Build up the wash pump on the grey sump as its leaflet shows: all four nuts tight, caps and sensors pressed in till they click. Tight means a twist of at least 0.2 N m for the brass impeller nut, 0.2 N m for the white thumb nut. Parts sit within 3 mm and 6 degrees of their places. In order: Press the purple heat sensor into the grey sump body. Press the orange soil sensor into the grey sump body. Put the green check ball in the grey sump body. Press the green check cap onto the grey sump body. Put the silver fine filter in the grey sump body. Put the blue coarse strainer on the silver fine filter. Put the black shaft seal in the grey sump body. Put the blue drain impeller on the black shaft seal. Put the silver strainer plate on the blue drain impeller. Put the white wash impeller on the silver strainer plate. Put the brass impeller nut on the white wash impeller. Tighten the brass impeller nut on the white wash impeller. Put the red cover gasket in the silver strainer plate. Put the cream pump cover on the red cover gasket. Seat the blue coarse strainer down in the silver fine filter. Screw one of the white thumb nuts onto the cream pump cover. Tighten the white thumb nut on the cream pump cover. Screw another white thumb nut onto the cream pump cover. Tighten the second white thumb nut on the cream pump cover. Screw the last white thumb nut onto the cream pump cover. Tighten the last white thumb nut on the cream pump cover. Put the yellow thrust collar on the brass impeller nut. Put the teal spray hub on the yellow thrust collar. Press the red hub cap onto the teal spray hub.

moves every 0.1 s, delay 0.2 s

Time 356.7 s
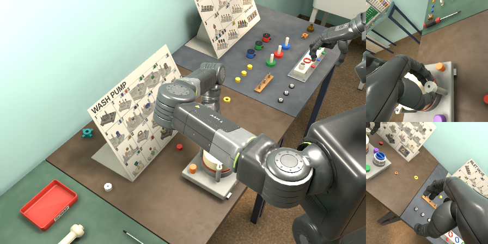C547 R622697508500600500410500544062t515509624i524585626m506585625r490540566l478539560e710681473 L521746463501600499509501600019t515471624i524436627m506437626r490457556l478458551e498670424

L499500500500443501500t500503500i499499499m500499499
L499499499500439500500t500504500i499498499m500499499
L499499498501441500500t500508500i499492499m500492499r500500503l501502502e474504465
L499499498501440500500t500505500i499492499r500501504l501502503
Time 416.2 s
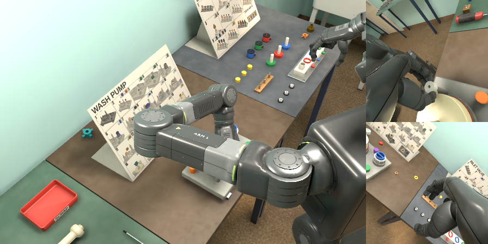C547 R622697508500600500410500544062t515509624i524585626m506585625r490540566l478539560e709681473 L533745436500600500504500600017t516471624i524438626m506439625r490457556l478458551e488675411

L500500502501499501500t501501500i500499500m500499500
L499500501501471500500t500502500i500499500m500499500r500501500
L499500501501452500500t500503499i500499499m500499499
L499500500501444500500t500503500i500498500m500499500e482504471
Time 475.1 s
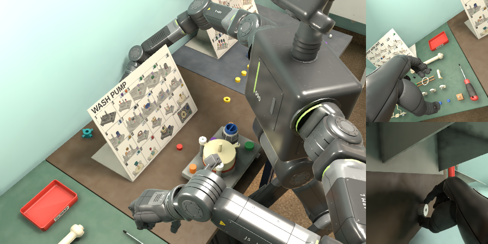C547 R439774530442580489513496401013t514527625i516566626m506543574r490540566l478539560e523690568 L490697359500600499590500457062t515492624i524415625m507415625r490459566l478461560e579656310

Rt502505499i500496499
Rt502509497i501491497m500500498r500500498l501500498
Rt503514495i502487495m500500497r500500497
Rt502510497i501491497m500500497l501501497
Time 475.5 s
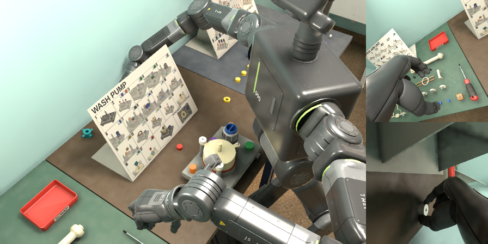C547 R439774529442580489513496401011t514528625i515564626m506543574r490540566l479539559e523690568 L490697359500600499590500457062t515492624i524415625m507415625r490459566l478461560e579656310

Rt502507499i500496499m500500497r500500497
Rm500500497r500500497l500500498
R500497499m500500497r500500497l500500498
R500494500t502506498m500500497l500500498
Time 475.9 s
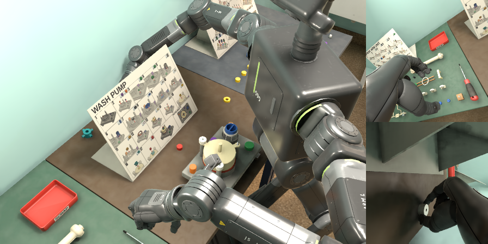C547 R439774529442580489513496401011t514528625i515564625m506544570r490540562l479540556e523690568 L490697359500600499590500457062t515492624i524415625m507415625r490459566l478461560e579656310

R500490500
R500487500t500506498i501494498m500501498r500501499l500501499e503497503
R500485500e505496504
R501486500e505495504
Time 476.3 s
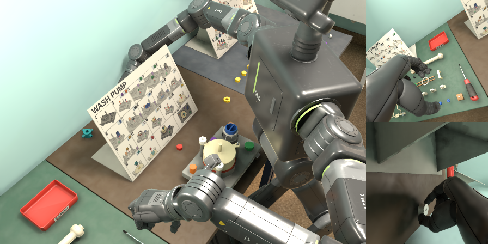C547 R439771529442580489513496401011t515528624i515564625m506544567r490540560l479540554e524688569 L490697359500600499590500457062t515492624i524415625m507415625r490459566l478461560e579656310

R501490500
hold
hold
hold
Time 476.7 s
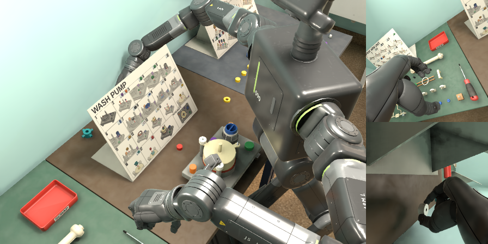C547 R439767529442581489513496401011t514528624i515564625m506545566r490541559l478541554e525687570 L490697359500600499590500457062t515492624i524415625m507415625r490459566l478461560e579656310

R505493506
R510485513
R517477521
R521472525
R522468527
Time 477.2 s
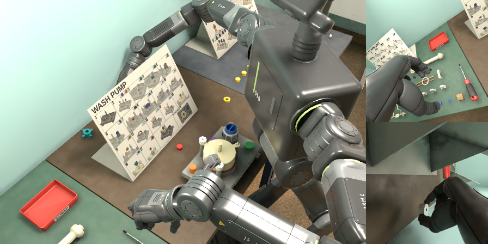C547 R443762534442581489513496401011t514529624i515564625m506545566r490541559l478541554e529682573 L490697359500600499590500457062t515492624i524415625m507415625r490459566l478461560e579656310

R522465526t500507499i501493499r499501499l500500499
R519460521t500509498i501492498m500500499r499501498
R516456516500500499500t500510498i501490498m500500498l500501498
R512454508t501511497i502489497m500500498r500501498e521470504
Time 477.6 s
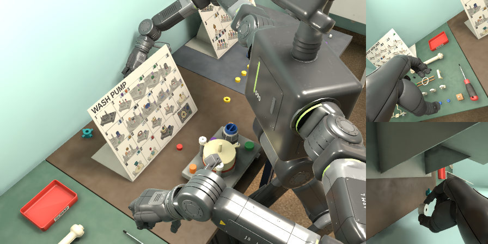C547 R451748545441580490513496401011t514529624i515564625m506545566r490542558l478541553e537666577 L490697359500600499590500457062t515492624i524415625m507415625r490459566l478461560e579656310

R509451504t502512497i502488497m500500498e525479504
R508450502500499500500t501508498i501492498l500500499e525483503
R508451502t501507498i501493498e523487502
R508451501t501506499i501494498m500500501l501499501e521487501
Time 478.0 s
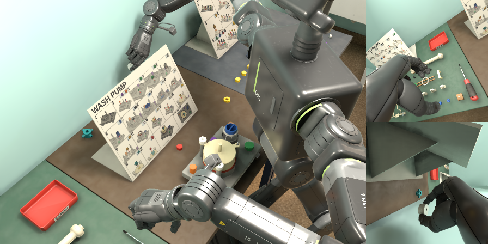C547 R456729547442581489513496401010t513529624i516564626m506545563r490543557l478542551e546656579 L490697359500600499590500457062t515492624i524415625m507415625r490459566l478461560e579656310

R507451501r500500501e519488500
R507452501t501506499i500495499m500500502e517491500
R506455500l500500501e516495500
R505460500r500500501e512496500
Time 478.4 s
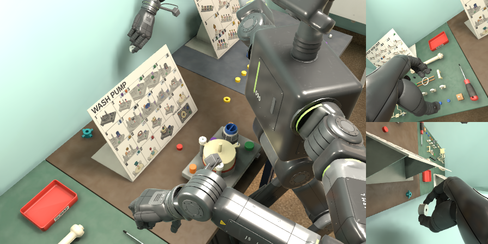C547 R459710548442581489513496401011t513528624i516564625m506545564r490542558l479541552e554651579 L490697359500600499590500457062t515492624i524415625m507415625r490459566l478461560e579656310

R504469500i501494498
R502482500
hold
R500498499
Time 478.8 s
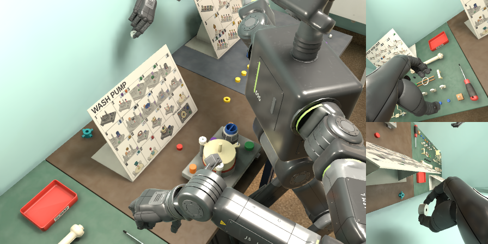C547 R461697549442581489513496401011t513529624i516564625m507545565r490542558l478541553e558649579 L490697359500600499590500457062t515492624i524415625m507415625r490459566l478461560e579656310

R500499499
hold
B497500494
B491501481
B484503466
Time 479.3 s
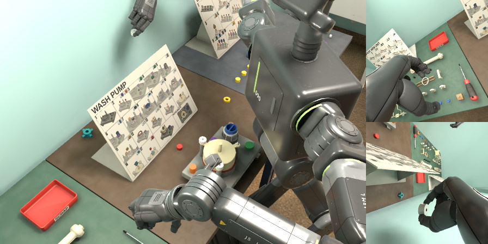C547 R461697549442581489513496401011t513529624i516564625m507545565r490542558l478541553e559649579 L490697359500600499590500457062t515492624i524415625m507415625r490459566l478461560e579656310

B478505453
B472506441
B467507431
B465508426
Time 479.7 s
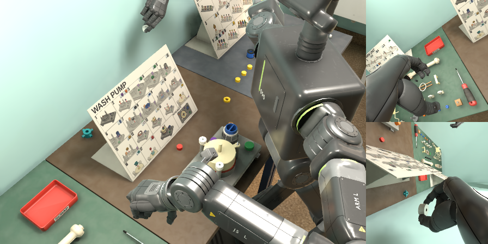C547 R479697561442581495503496400011t513529624i516564625m507545565r490542558l478541553e584649580 L488697369500600499585500448062t515492624i524415625m507415625r490459566l478461560e571656311

B463509420
B463509421
B464509423
B466508427
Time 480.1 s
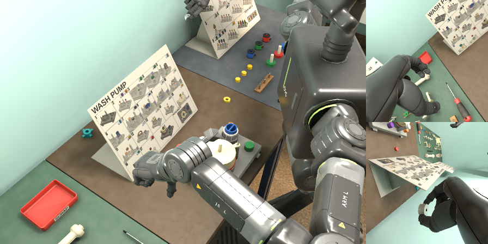C547 R521697579442581508481496402011t513529624i516564625m507545565r490542558l478541553e628649575 L489697389500600499572500431062t515492624i524415625m507415625r490459566l478461560e556656315

B470507434
B474505443
B479504455
R497500500500500499500 B485503469
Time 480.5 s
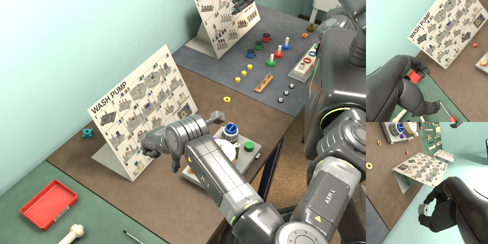C547 R563697586444581519462496408011t513529624i516564625m507545565r490542558l478541553e665649563 L494697407499600500557500418062t515492624i524415625m507415625r490459566l478461560e545656321

B492502484
hold
hold
R498500501
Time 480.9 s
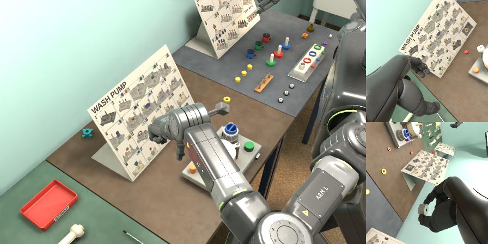C547 R580697587446581524455496411011t513529624i516564625m507545565r490542558l478541553e676649558 L497697414499600500550500413062t515492624i524415625m507415625r490459566l478461560e541656323

hold
hold
hold
hold
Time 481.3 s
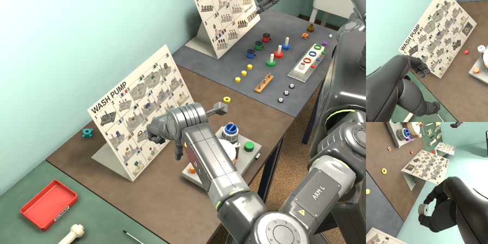C547 R579697587447581524455496411011t513529624i516564625m507545565r490542558l478541553e676649558 L496697414500600500550500413062t515492624i524415625m507415625r490459566l478461560e542656323

hold
R498500497500499500500
R496504486500495500500
R493508472500491500500
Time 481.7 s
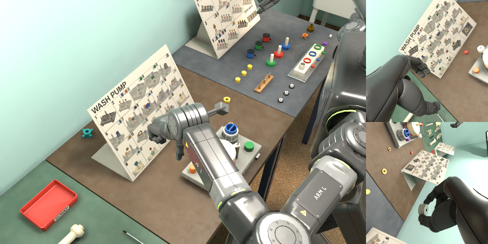C547 R579697587446581524455496411011t513529624i516564625m507545565r490542558l478541553e676649558 L496697414499600500550500413062t515492624i524415625m507415625r490459566l478461560e542656323

R490512458500487500500
R489514450500484500500
R488516447500482500500
R487516447500482500500t502506499i500495499
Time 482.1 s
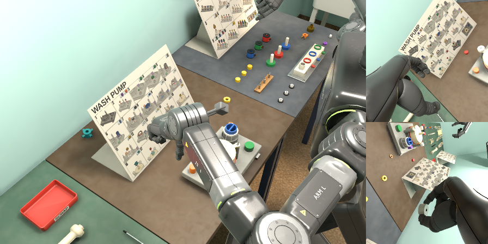C547 R576701575444581516468496405011t513529624i516564625m507545565r490542558l478541553e675650558 L496697414500600500550500414062t515492624i524415625m507415625r490459566l478461560e542656323

R487516448500483500500
R487516447500483500500
R487515447500482500500m500500501
R487515447500482500500
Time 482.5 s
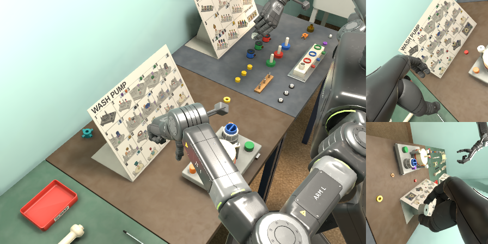C547 R571708552441581502492497400011t514529625i515565625m507545565r490542558l478541553e670654562 L496697414500600500550500413062t515492624i524415625m507415625r490459566l478461560e542656323

R487516447499482500500i501494499
R487516448499483500500t500506499
R487516447499482501500
R487515447500483501500
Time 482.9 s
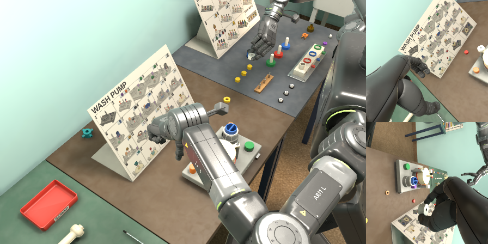C547 R566715530443581487518497402011t515529625i515565625m507545566r490542558l478541553e659664568 L496697414500600500550500413062t515492624i524415625m507415625r490459566l478461560e542656323

R487515447500483500500
R487515447500483500500
R487516448500482500500
R487516448500482500500
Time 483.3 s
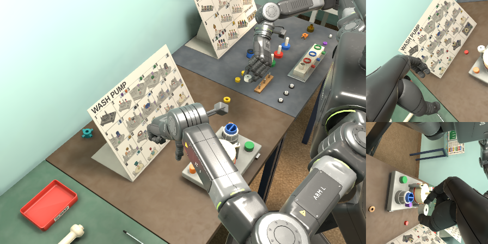C547 R561721508447581473541497409011t514529625i515565626m507545566r490542558l478541553e641678571 L496697414500600500550500413062t515492624i524415625m507415625r490459566l478461560e542656323

R487515448500483500500
R488515446500483500500e441530483
R488515448500483501500t500507498i501492498e444526479
R488516450499484501500t500508497i501491497m500500499r500500499e447523475
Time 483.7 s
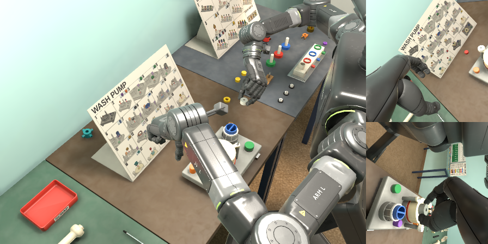C547 R556728486455581461562497422011t514529625i515565626m507545566r490542558l478541553e617693566 L496697414500600500550500413062t515492624i524415625m507415625r490459566l478461560e542656323

R490516456499485500500t500510497i501490497m500500498r500500498l500500499
R492516463500487500500t501511497i502489497
R495516476500492501500t502513497i502489497m500500498r500501498l500501499
R498517487t501509498i501492498l500501499
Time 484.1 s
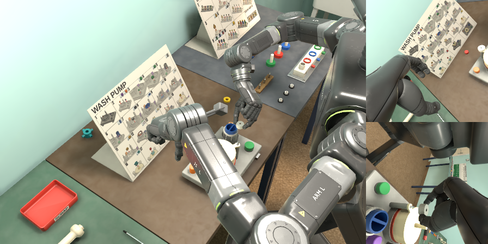C547 R551735466465580451578496438010t513529624i515564625m507545565r490542557l478541552e598701556 L496697414500600500550500413062t515492624i524415625m507415625r490459566l478461560e542656323

R500511497t501506499i500495499l501500500
R501504500500500500500m500500501r500499501
Rm500500502r500499502l501499501
Rt501506499
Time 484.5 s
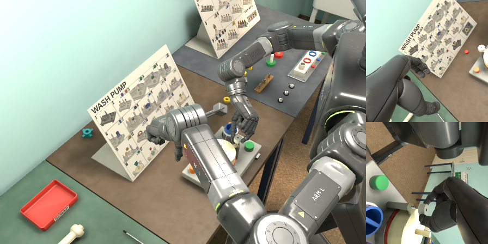C547 R550741461467580450581497442011t513529624i515564625m507545563r490543556l478542551e595704553 L496697414500600500550500414062t515492624i524415625m507415625r490459566l478461560e542656323

hold
hold
R502499501
R503499502
hold
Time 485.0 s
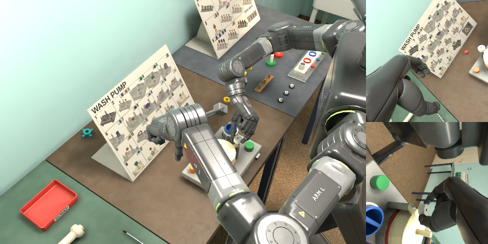C547 R550741461467580450581497442011t513529624i515564625m507544565r490542558l479541552e595704553 L496697414500600500550500413062t515492624i524415625m507415625r490459566l478461560e542656323

hold
hold
R501501502500500499500
R501502502499500498500
R501502502
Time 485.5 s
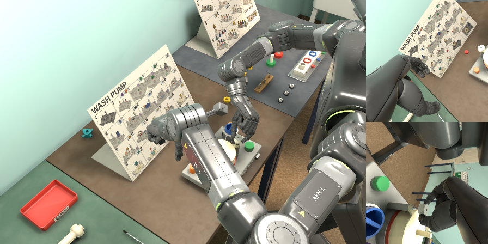C547 R550741461467580450581497442011t513529624i515564625m507544565r490542558l479541552e596704553 L496697414500600500550500414062t515492624i524415625m507415625r490459566l478461560e542656323

R501501501
R501502501
R501502501
R501502500
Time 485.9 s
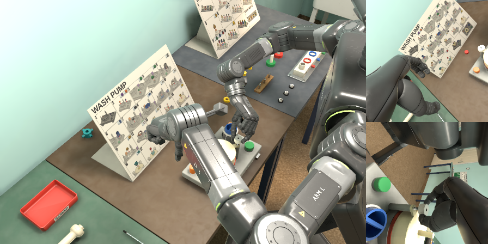C547 R550742462469580449581495442011t513529624i515564625m507544565r490542558l479541552e596705553 L496697414500600500550500413062t515492624i524415625m507415625r490459566l478461560e542656323

R501502500
R502503500
R501502501
R501501501
